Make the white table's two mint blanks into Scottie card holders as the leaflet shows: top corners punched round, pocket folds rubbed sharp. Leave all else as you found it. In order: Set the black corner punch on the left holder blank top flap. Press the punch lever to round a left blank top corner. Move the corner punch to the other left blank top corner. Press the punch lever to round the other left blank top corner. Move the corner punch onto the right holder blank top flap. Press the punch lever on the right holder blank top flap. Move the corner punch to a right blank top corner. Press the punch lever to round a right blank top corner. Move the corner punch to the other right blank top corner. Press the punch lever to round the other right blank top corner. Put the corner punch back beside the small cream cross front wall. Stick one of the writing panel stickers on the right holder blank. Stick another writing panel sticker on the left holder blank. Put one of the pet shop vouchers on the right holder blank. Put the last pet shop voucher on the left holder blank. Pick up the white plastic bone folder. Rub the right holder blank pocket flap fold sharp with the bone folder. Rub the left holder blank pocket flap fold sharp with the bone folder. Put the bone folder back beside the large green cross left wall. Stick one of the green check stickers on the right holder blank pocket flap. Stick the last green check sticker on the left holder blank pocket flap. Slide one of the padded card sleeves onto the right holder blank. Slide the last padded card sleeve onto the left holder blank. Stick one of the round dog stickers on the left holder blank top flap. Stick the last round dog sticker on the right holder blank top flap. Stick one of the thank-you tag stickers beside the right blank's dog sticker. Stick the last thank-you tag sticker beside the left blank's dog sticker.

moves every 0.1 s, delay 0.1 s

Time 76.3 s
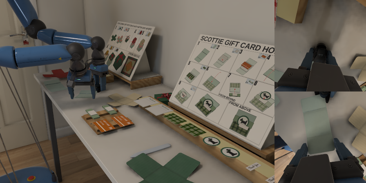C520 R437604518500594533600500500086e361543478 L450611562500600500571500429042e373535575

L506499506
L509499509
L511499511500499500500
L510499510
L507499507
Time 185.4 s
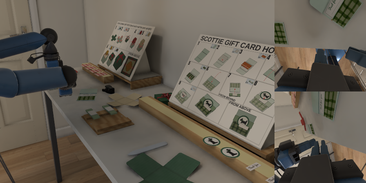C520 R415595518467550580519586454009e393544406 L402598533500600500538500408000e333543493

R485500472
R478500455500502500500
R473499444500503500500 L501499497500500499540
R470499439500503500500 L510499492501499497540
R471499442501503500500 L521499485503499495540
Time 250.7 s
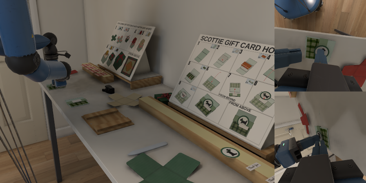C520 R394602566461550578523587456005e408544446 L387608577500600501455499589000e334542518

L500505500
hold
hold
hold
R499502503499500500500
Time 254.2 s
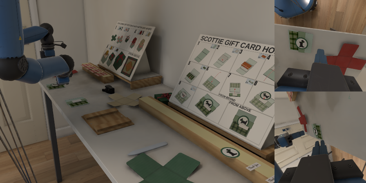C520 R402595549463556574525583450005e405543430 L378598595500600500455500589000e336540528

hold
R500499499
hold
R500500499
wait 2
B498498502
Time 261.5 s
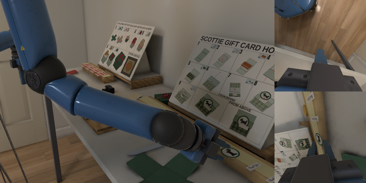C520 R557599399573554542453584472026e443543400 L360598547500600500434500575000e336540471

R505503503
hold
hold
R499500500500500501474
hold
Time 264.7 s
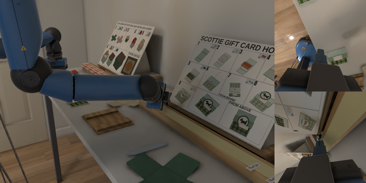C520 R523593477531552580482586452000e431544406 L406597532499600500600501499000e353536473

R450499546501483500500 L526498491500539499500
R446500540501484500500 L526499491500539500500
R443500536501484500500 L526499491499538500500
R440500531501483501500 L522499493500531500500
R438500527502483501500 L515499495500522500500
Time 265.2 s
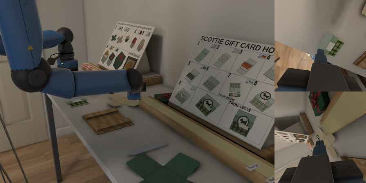C520 R493593505503550587499587450000e430544407 L422596526500600500567500426000e362533474

R436500523502483500500 L507499497500512500500
R434500520501483500500 L502499499
R433500515501483501500
R433501511501484501500
R435507507501484500500
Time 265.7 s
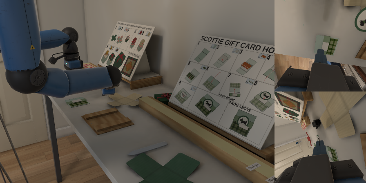C520 R462593516478548585513587453000e428544405 L426596525500600501550501413000e364532475

R440514503501485500500
R455520499501488501500
R471520498500492501500
R486512499
hold
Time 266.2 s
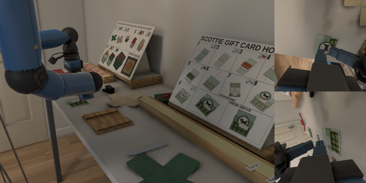C520 R431601519457547577524588459000e428544405 L426596525500600501550501414000e364532475

hold
R500500500
R500501500 L500500500
R500505498 L500504500
R501510496499499499500 L500508499
R501513496498499499500 L500514498
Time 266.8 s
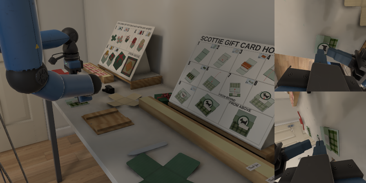C520 R430602518456547576524588459000e428544405 L426597525500600501550500414000e364532475

R500513498498500499500 L500518498499500500500
R500510499498500499500 L501519497
R500507499498500498500 L502518496
L502515496
L501511497
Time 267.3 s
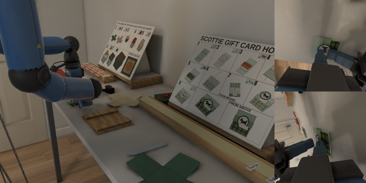C520 R430609517457551574526586456000e429544407 L427606524500600499550500414000e366531475

L500508498
R500500500499500500510 L500505500
R500500500500500500507
hold
hold
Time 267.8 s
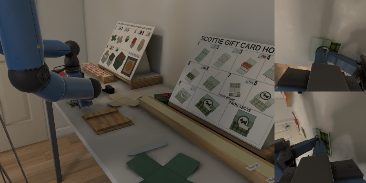C520 R430609517457551574527586456000e429544407 L427610523500600500550500414000e366530476

R500502499499500500500
hold
hold
R501500500
R501498500
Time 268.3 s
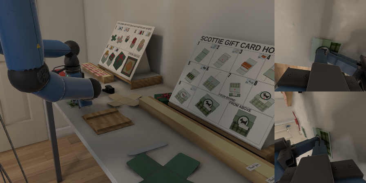C520 R430608517457551574526586456004e429544407 L427610523500600500550500414000e366530476

R502497498
R504495494 L500502500
R507492488
R509490484 L500501500
R510490485 L500497499
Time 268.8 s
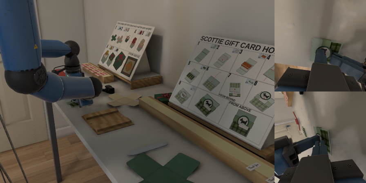C520 R432606514457552574526586456005e427544403 L427610523500600500550500414000e366530476

R508492488 L501492497
R504496494 L505492493
R501498498 L506497489
R500499500 L504501491
L501503497
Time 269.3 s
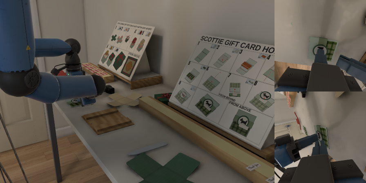C520 R435603509457552574526586456005e425544399 L428607521500600500550500414000e366531474

L500505500
L500506501
L500505500
L500503500
hold
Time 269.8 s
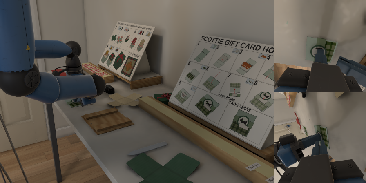C520 R435602509457552574526586456005e425544399 L429610520500600500550500414000e367531474

hold
hold
hold
R510490501500502500500 L500495499
R523481502500505500519 L500490499
R540478502500509500500 L500491500
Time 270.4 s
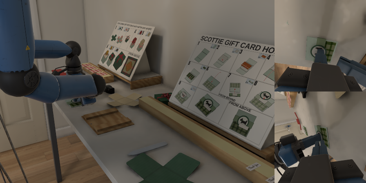C520 R437601509458552575526586455005e425544399 L429609519500600500550500414000e367531474

R554481501500513500500
R563489498500515500500
R567497494499515500500
R568500489499515500500
R567500485500516499500
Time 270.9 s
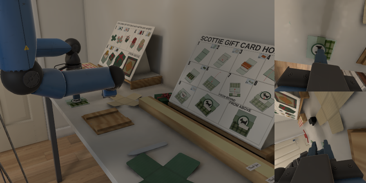C520 R462593508474552582516586451024e427544404 L429607519500600500550500414000e366531474

R565500481500516499500
R564500476499515500500
R562501472499515500500
R560501468499515499500
R557501464499515499500
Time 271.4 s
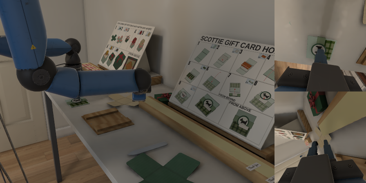C520 R502593496500552585500585448024e434544408 L429607519500600500550500414000e366531474

R555500460500515500500
R552500456500515500500
R549500453499514500500
R544501449499514500500
R540501445499514500500
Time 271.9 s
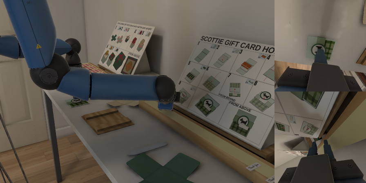C520 R531593473523553582486585449024e442543408 L429607519500600500550500414000e366531474

R537501443499514500500
R537500443499514500500
R535501442499514500500
R533500440499514500500
R529500439499514500500
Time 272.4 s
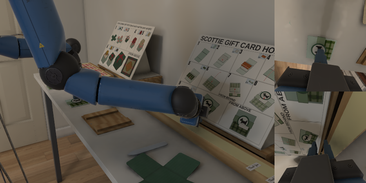C520 R552593442543553573473585454024e450541404 L429607519500600500550500414000e366531474

R526500437500513500500
R521500436500513500500
R516500435499513500500
R512501434499513500500
R509500433499513500500
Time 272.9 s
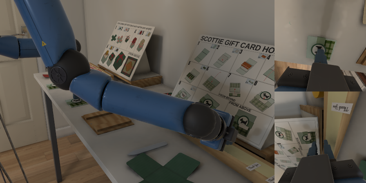C520 R565593407559554560462584462024e457539396 L429607519500600500550500414000e366531474

R504500433499513501500
R501500435499512501500
R499501447500510500500
R498501463500507500500
R499500481499504500500
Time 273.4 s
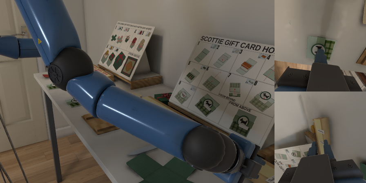C520 R567593372571554545454584471024e461535385 L429607519500600500550500414000e366531474

hold
hold
R500500501
R501501501
R506505504
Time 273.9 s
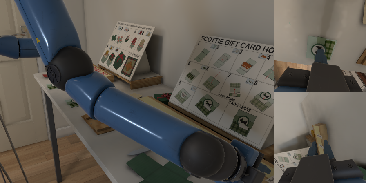C520 R567594367572554542453584472024e461535384 L429607519500600500550500414000e366531474

R512509507
R518512509
R519514511
R515511510
R510507506
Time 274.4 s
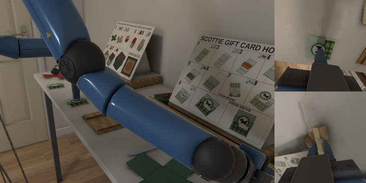C520 R574599371572554542454584472024e470530381 L429607519500600500550500414000e366531474

R505503503
hold
R499500500
R499500500500500500476
R500500500
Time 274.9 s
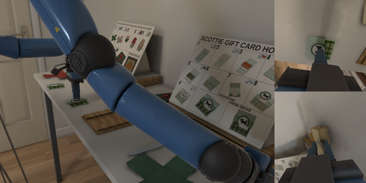C520 R577601373572554542453584472024e474528381 L429607519500600500550500414000e366531474

hold
hold
hold
hold
hold
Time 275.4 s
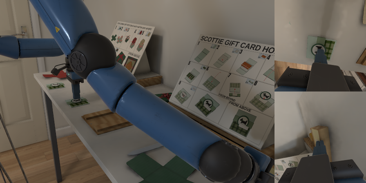C520 R577601373572554542453584472000e474527381 L429607519500600500550500414000e366531474

hold
R499496500 L498492507500491500500
R499491499 L496484514500481500500
R497484498 L494480522500471500500
R494478499499498500500 L492481527500464500500
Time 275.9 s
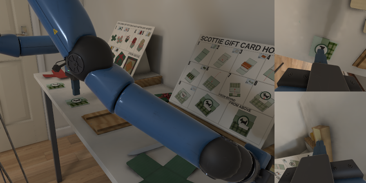C520 R577598373572554542453584472000e472529381 L428602524500600500567500425000e366531475

R487481506495492500500 L491487530500461500500
R481486513489485499500 L491495530500460500500
R475493521484477498500 L492499530500460500500
R472498528481472498500 L492500530500461500500
R471500530480469497500 L492499530500461500500
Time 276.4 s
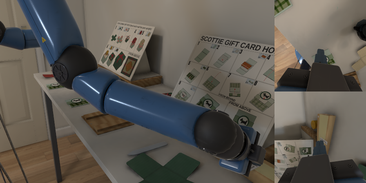C520 R567591380561563549466576445000e463535386 L424598540500600500600500491000e367526484

R471499531480468496500 L492499529501460500500
R471498531481468495500 L492497529501460500500
R470498530481467494500 L492495529500462500500
R470498530482466494500 L493495524500469500500
R471498530483466494500 L495496517500477500500
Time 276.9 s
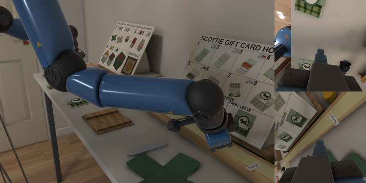C520 R550590396536578551517549414000e456539394 L419596556500600500579500561000e370517496

R471498530484467494500 L498497509500488500500
R471498530484467494500
R471498529485466494500 L500499499501500500500
R472499528485466493500
R471499529486466493500
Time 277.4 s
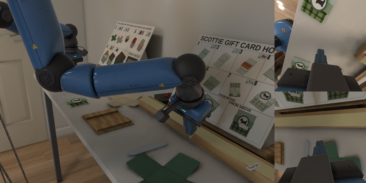C520 R534589412516590541572518433000e447542401 L418596559500600500569500573000e371513500

R471499529487466493500
R472499529487466493500
R472500529487466493500
R471500528487466493500
R471500528487466493500
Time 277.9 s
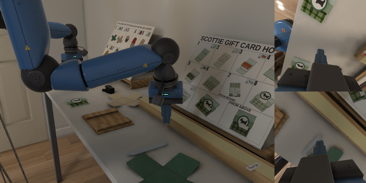C520 R519589429508597523599494490000e437543406 L418596559500600500569500572000e371514499

R472500528488466494500
R472500529488466494500
R472500528488466493500
R472500528489465493500
R472500528488465493500
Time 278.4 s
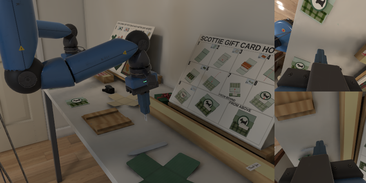C520 R504589443511599505586488550000e427544405 L418596559500600500569500572000e371514499

R471500529488466493500
R471499529488466493500
R471500528488466493500
R471501528488467493500
R471501529487467493500
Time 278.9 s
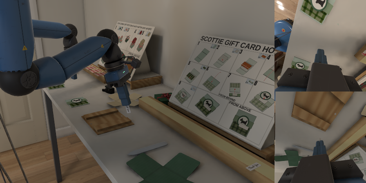C520 R489589459526596493534497594000e424544401 L418596559500600500569500572000e371514499

R472500529487466492500
R472501530487466492500
R471502530487467491500
R470501529487468490500
R471501529487468490500
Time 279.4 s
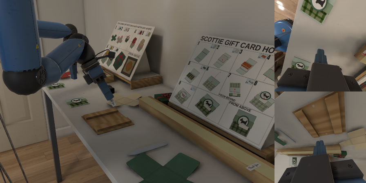C520 R473589476547588492472523593000e427544402 L418596559500600500569500572000e371514499

R471502530486468490500
R470503531486468488500
R470503531486468487500
R470503530486468487500
R469503531487469486500
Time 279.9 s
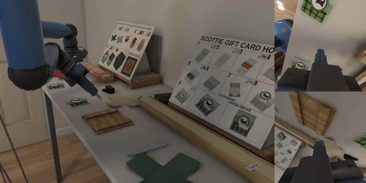C520 R454591494568573507433558546000e428544410 L418596559500600500569500572000e371514499

R469504531487469484500
R469506531487470484500 L501500498
R470513531488471483500 L506500489500502500500
R471519529489473483500 L512500476500505500500
R477522522492479486500 L518500461500509500500
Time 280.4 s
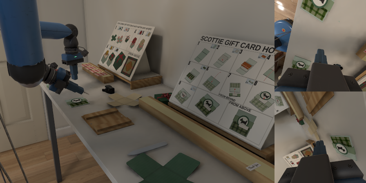C520 R437596512577554534446584491000e422543419 L420596556500600500571500571000e371515498

R485521515495486491500 L524500449500511500500
R492513507498492496500 L527500444500512500500
L526500446500512500500
L521500457499510500500
L514500470499506500500
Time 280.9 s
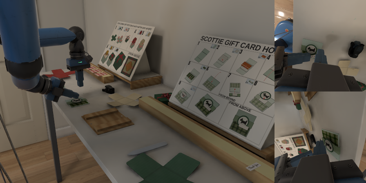C520 R431602517576547545460589476000e418541426 L432596531500600501583499556000e371526481

L507500485499503500500
R500500501 L502500496
hold
L500500500500500500500
hold
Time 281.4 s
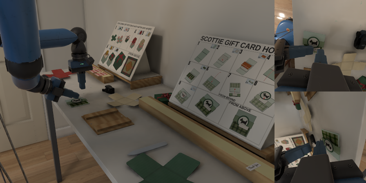C520 R431603517576547545460588476000e418541426 L436596523500600500586500551000e371527477

R500503500 L501505499
R500506500 L501511498
R500508500 L502518497
R500509500 L502523497
R500507500 L501523498
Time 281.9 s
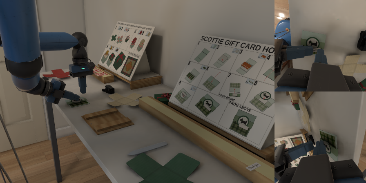C520 R431605517576547545460588476000e418541427 L437602522500600500586500551000e372526477

R500504500 L500519499
L500512500
L500507500
R500499500 L500503500
R501498500500500500510
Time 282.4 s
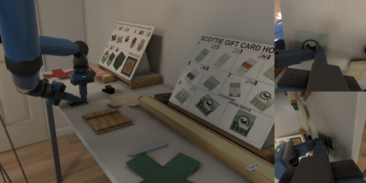C520 R431607517576547545459588476000e417540428 L437610522500600500586500551000e375524479

R501498500500500500509 L500501500
R500499500
hold
hold
hold
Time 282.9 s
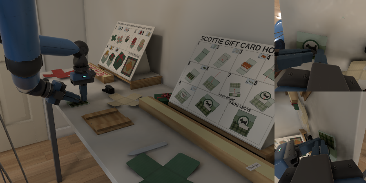C520 R432606518576547545460588476008e417540428 L437610522500600500586500551000e375524479

R499500500
R497499499
R494497497
R488494493
R483491490
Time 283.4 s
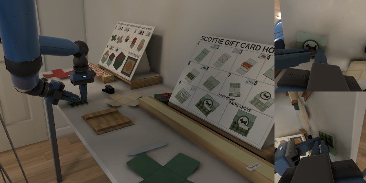C520 R430605517576547545460588476008e417540427 L437610522500600500586500551000e375524479

R484490490 L499495499
R487491492 L496491498
R492495495 L490493494
L484497491
L488501493
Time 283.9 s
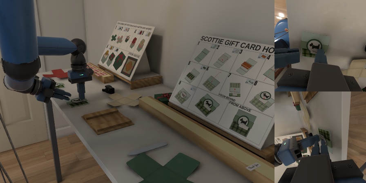C520 R423602512576547545459588476008e417541424 L434607520500600500586500551000e371527476

L496503497
L500505500
L501506500
L501505500
L500504500
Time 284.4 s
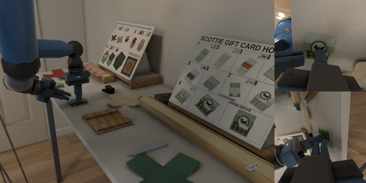C520 R423602512576547545459588476008e417541424 L432609519500600500586500551000e368530474

hold
hold
hold
hold
hold
